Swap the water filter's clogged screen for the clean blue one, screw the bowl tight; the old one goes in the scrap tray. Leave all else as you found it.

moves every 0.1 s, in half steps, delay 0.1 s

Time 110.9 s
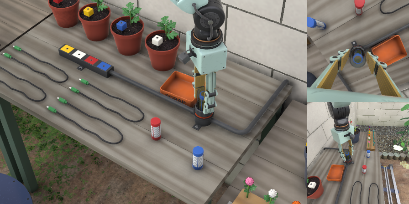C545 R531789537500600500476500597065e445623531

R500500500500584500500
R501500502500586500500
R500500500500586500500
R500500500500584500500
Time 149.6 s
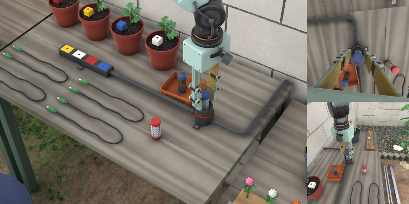C545 R531787537500600500420500441050e445623531

R498506501500588500500
R498506501500588500500
R498506501500586500500
R498506501500586500500
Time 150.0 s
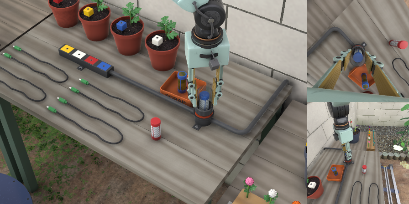C545 R531787537500600500400500499050e445623531

R497506499500586500500
R497508499500586500500
R497508499500586500500
R498508501500586500500
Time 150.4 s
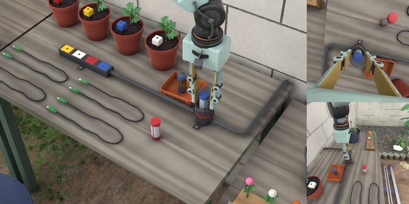C545 R531788537500600500418500558050e445623531

R496508502500586500500
R496508502500588500500
R496508500500586500500
R497508499501586502500
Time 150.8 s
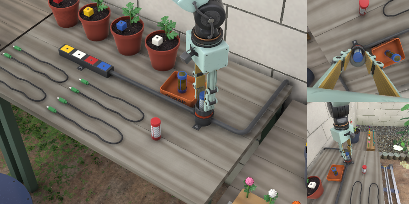C545 R531788537501600500468500595050e445623531

R496508500501586502500
R496508502501586502500
R496508502500586500500
R496508502500586500500
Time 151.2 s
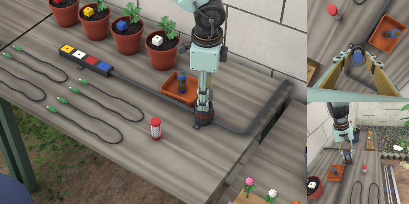C545 R532788537500600500529500596050e445623531

R496508502503586501500
R496508502503586501500
R496508502503586501500
R496508502500586500500
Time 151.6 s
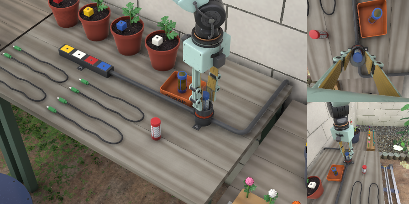C545 R531788537500600500579500561050e445623531

R496508502502588499500
R496508502502586499500
R496508502502586499500
R496508502500586500500
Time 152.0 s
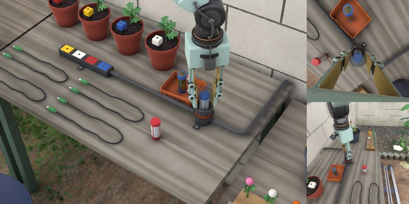C545 R531788537500600500600500503050e445623531

R498508501500586500500
R498508501500568500500
R498508501500536500500
hold
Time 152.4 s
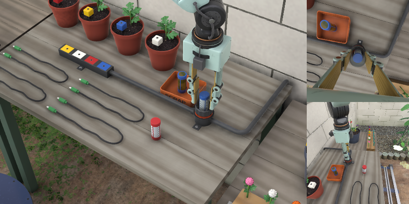C545 R531788537500600500585500448050e445623531

hold
R499508503500500500515
hold
hold
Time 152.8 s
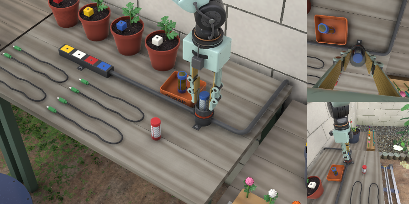C545 R531788537500600500583500444050e445623531

R498504501
R499498498500494500500
R500498500500464500500
R500500500500434500500
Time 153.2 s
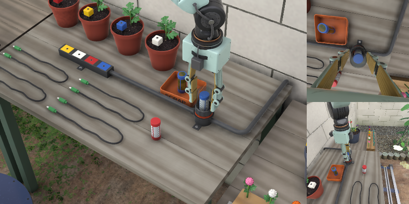C545 R531789537500600500584500445065e445624531

R500498500500418500500
R500498500500416500500
R500500500500414500500
R500500500500414500500
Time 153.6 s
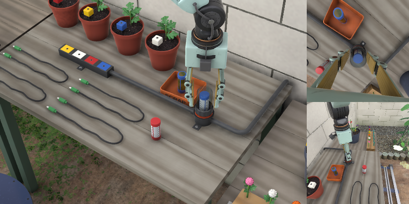C545 R531789537500600500600500496065e445623531

R500500500500416500500
R500500500500416500500
R500500500500416500500
R500500500500416500500
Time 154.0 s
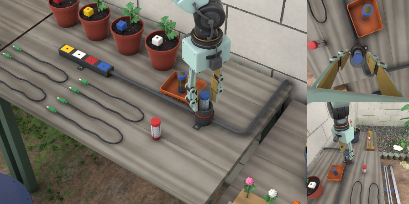C545 R531789537500600500583500555065e445623531

R500500500500416500500
R500500500500414500500
R500500500500414500500
R500500500500416500500
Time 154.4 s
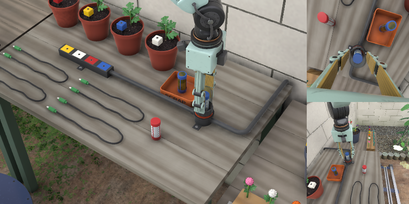C545 R531789537500600500535500594065e445623531

R500498500500416500500
R500498500500416500500
R500500500500416500500
R500500500500414500500
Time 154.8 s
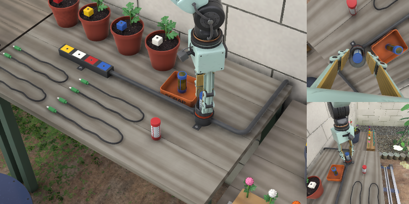C545 R531788537500600500474500597065e445623531

R500500500498414501500
R500500500498416501500
R500500500500416500500
R500500500500416500500
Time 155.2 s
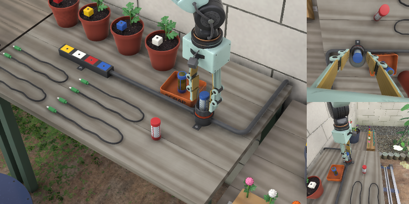C545 R531788537500600500422500563065e445623531

R500498500500416500500
R500500500500414500500
R500500500500414500500
R500500500500416500500
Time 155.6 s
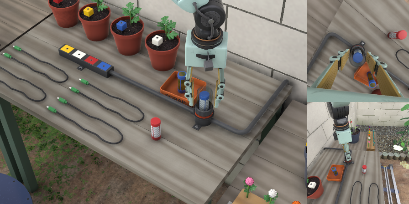C545 R531788537500600500400500505065e445623531

R500500500500416500500
R500500500500416500500
R500500500500416500500
R500500500500416500500
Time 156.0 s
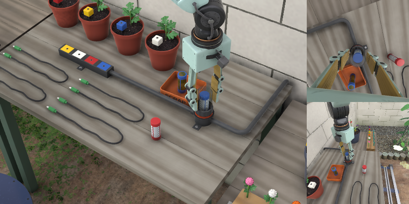C545 R531788537500600500416500446065e445623531

R500500500500414500500
R500498500500434500500
R500500500500468500500
R500500500500492500500
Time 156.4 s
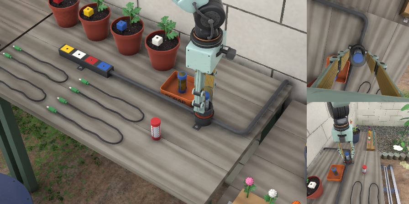C545 R531788537500600500459500409065e445623531

hold
hold
R500500500500500500460
R500500500500500500460
R500500500500500500460
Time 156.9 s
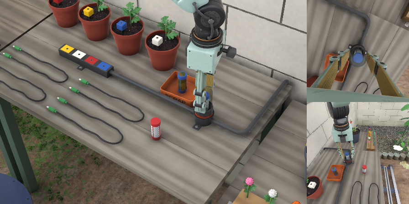C545 R531788537500600500463500407065e445623531

R500500500500502500460
R500500500500500500490
R500500500500500500490
R500500500500518500490
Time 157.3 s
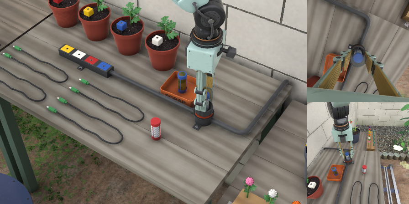C545 R531788537500600500463500407050e445623531

R500500500500552500500
R500500500500578500500
R500500500500584500500
R500500500500584500500
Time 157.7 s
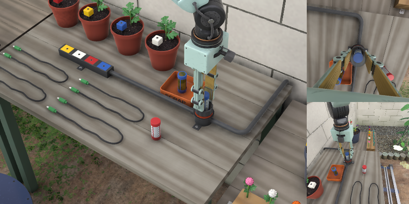C545 R531788537500600500435500424050e445623531

R500500500500586500500
R499500498500586500500
R497500499500584500500
R497500499500584500500
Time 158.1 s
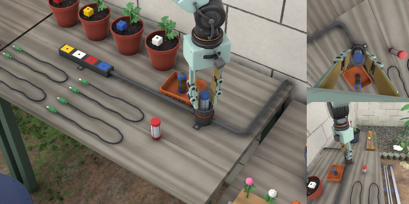C545 R531788537500600500403500477050e445623531

R497500499500586500500
R497500499500586500500
R497500499500584500500
R497500499500584500500
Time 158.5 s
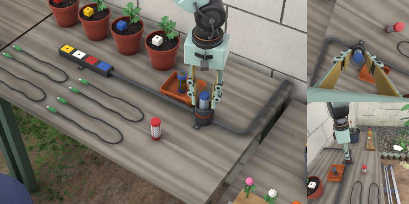C545 R531788537500600500408500538050e445623531

R497500499500584500500
R496500500500586500500
R496500500500586500500
R496500500500586500500
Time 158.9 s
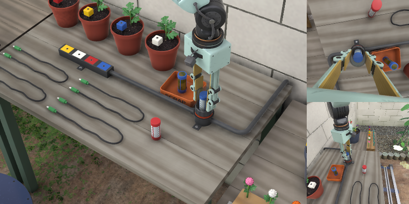C545 R532788537500600500447500585050e445623531

R496500500500584500500
R496502500500584500500
R496502500500584500500
R496502502501586502500
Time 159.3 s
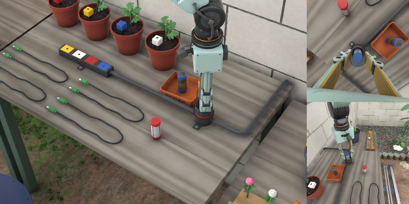C545 R532788537501600500506500600050e445623531

R496502502501586502500
R496502502501586502500
R496502502501584502500
R496502502501584502500
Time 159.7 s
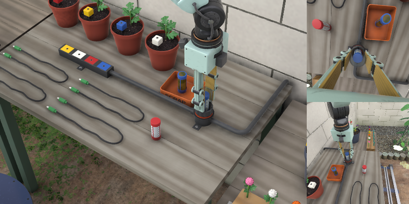C545 R532789537501600500564500577050e445623531

R496502502501584502500
R496502502501586502500
R497502503503586501500
R497502503503584501500
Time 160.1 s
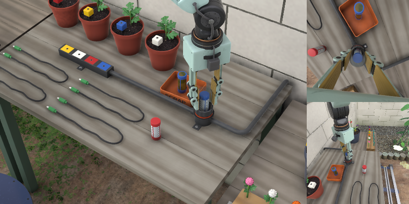C545 R531789537500600499597500525050e445623531

R497502503502584499500
R497502503500584500500
R499502503500580500500
R499502503502550499500
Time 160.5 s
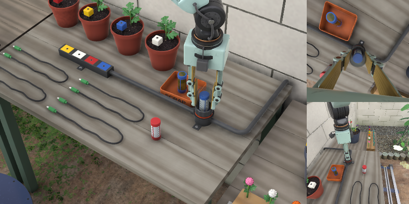C545 R531789537500600500593500464050e445623531

R499502503502518499500
hold
hold
R499502503500500500515
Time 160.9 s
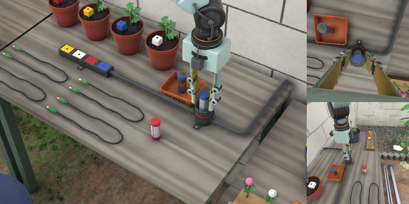C545 R531789537500600500583500444050e445623531

hold
hold
hold
R500500500500498500500
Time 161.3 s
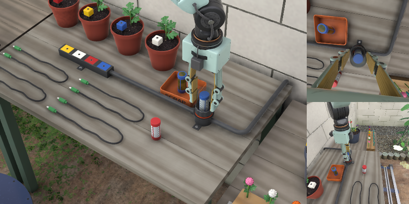C545 R531789537500600500582500443065e445624531

R500498500
R500498500500494500500
R500500500500466500500
R500500500500434500500
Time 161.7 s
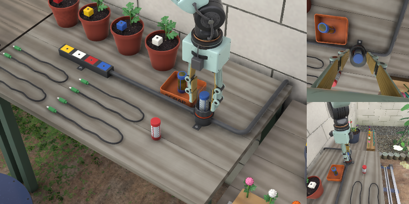C545 R531789537500600500585500447065e445623531

R500500500500416500500
R500500500500414500500
R500500500500414500500
R500500500500416500500
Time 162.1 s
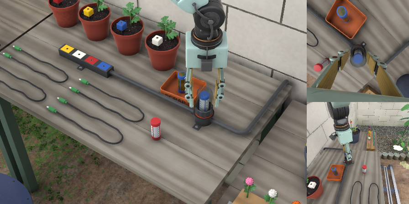C545 R531789537500600500600500504065e445623531

R500498500500416500500
R500500500500416500500
R500500500500416500500
R500500500500416500500
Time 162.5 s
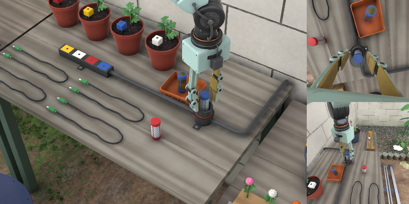C545 R531789537500600500579500562065e445623531

R500500500500414500500
R500500500500414500500
R500500500500416500500
R500500500500416500500
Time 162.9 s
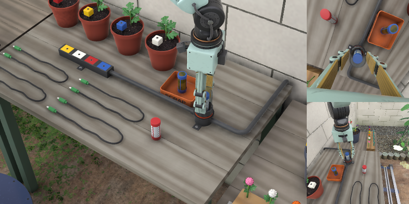C545 R531789537500600500527500596065e445623531

R500500500498416501500
R500500500498416501500
R500500500500416500500
R500500500500414500500
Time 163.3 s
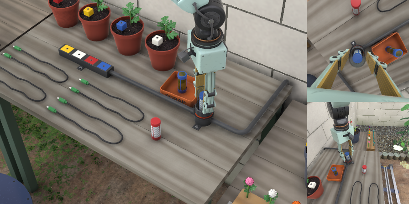C545 R531789537500600500467500594065e445623531

R500500500500414500500
R500500500500416500500
R500500500500416500500
R500500500500416500500
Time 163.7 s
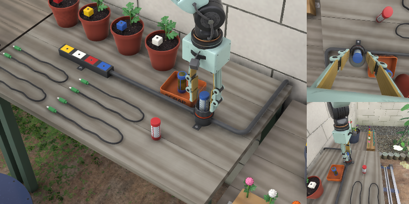C545 R531789537500600500418500557065e445623531

R500500500500416500500
R500500500500414500500
R500498500500414500500
R500498500500416500500
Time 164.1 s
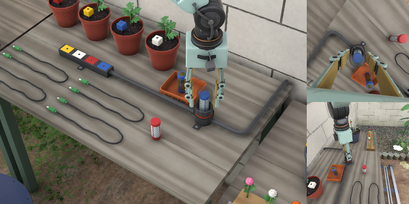C545 R531789537500600500400500497065e445623531

R500500500500416500500
R500502500500416500500
R500500500500416500500
R500498500500416500500
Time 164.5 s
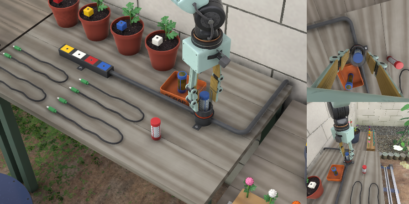C545 R531789537500600500420500440065e445623531

R500500500500414500500
R500500500500434500500
R500500500500468500500
R500500500500492500500
